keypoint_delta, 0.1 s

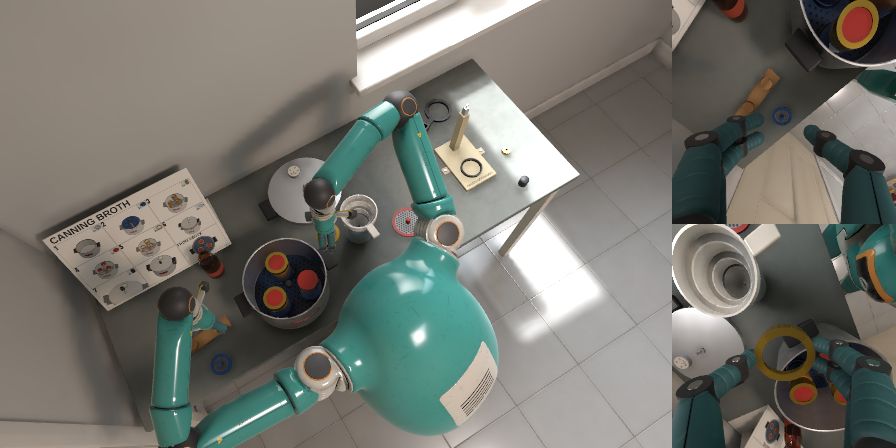R -88 1215 505, 1 100 0, 7 0 -100, 57, tips 0 -37 145, 12 37 146, -12 36 146. L -384 1202 252, 0 100 0, 96 1 -27, 43, tips 0 31 145, 12 -30 146, -12 -30 146. Base. Camera 1424, -5 92 40, 100 5 0

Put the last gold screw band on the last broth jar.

R468505449483500481511500516t500525493i500479496m500480496 L500500500504500498496500501t500500500i500500500m500500500 B500500500
